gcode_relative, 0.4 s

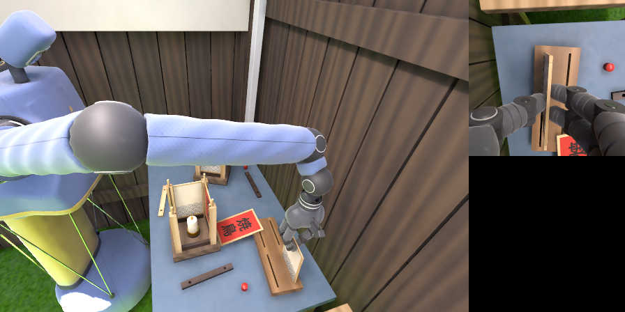R 966 -343 968, 0 -1 -100, -98 -19 1, 0, tips 0 -11 177, 15 11 179, -15 11 178. Base. Camera 735 -776 1626, 4 80 -60, 100 -1 5

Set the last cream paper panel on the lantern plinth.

G91 G1 X-0.1 Y-0.1 Z17.8
M100 (thumb) 0.0 2.6 -1.3
M100 (index) 0.0 -2.5 -2.1
M100 (middle) 0.0 -2.9 -1.2
